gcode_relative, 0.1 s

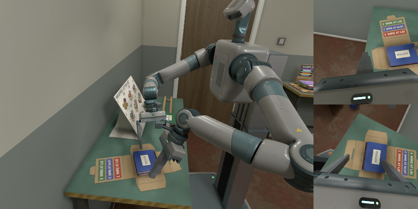R 469 214 86, -10 46 -88, 98 20 -1, 128. L 492 447 124, 45 7 -89, 17 -99 0, 0. Base. Camera 540 1001 670, -8 -91 -42, -100 6 5

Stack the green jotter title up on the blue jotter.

T1 G91 G1 X-6.2 Y-1.9 Z1.5 A0.8 B0.5 C1.6 S128.0
T2 G91 G1 X0.0 Y0.0 Z0.0 A0.0 B0.0 C0.0 S0.2
